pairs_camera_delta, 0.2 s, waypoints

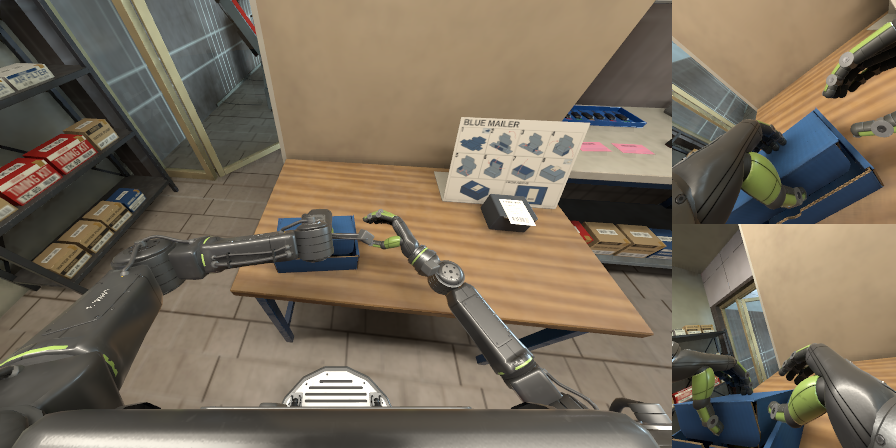R 87 16 617, -89 -2 46, 10 -98 15, 41, tips 15 19 125, 21 74 126, 4 75 125, -12 75 122, -28 77 109. L -32 34 636, -2 48 87, 3 87 -48, 68, tips 19 -5 125, 20 -89 126, 2 -88 125, -12 -89 121, -28 -95 107. Base. Head 0 50. Camera 624, 0 -64 -77

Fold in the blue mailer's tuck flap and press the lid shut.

R: position x=+0 y=+0 z=+0 grip=+1 thumb thumb_x=+0 thumb_y=+0 thumb_z=+0 index index_x=+0 index_y=+0 index_z=+0 middle middle_x=+0 middle_y=+0 middle_z=+0 ring ring_x=+0 ring_y=+1 ring_z=+0 little little_x=+0 little_y=+0 little_z=+0 | L: position x=+0 y=+5 z=+4 rotation rx=+1.5 ry=-0.2 rz=-0.4 grip=-15 thumb thumb_x=+3 thumb_y=-11 thumb_z=+0 index index_x=+0 index_y=+0 index_z=+0 middle middle_x=+0 middle_y=+8 middle_z=-1 ring ring_x=+0 ring_y=+0 ring_z=+0 little little_x=+0 little_y=-1 little_z=+0 | base forward=+0 left=+0 turn_left=+0.0
